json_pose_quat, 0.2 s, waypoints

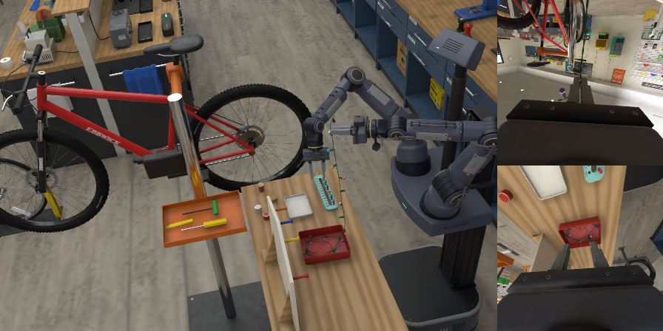R 519 -90 259, 8 42 -90, -99 17 0, 40. L 491 101 631, 91 -39 -11, 40 92 1, 2. Camera 891 1616 1796, -4 -77 -63, -98 15 -13
{"right": {"position": [0.519, -0.090, 0.259], "rotation": [0.169, -0.628, 0.747, 0.141], "gripper": 0.040}, "left": {"position": [0.491, 0.101, 0.631], "rotation": [0.654, 0.153, 0.729, -0.133], "gripper": 0.002}}

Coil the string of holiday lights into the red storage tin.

{"left": {"position": [0.488, 0.098, 0.611], "rotation": [0.641, 0.156, 0.739, -0.136], "gripper": 0.000}}
